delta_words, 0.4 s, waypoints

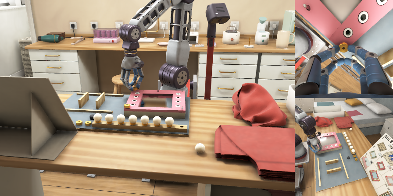R -82 446 1279, 0 100 0, -77 0 -64, 18, tips 18 -17 146, 18 17 146, -18 7 143, -18 -5 142. Base. Camera 1314, -1 37 93, 100 2 0

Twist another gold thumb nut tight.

R right 16 away 4 cw 54 close 15t500514494i500480492m500492497r500507497 B500500500
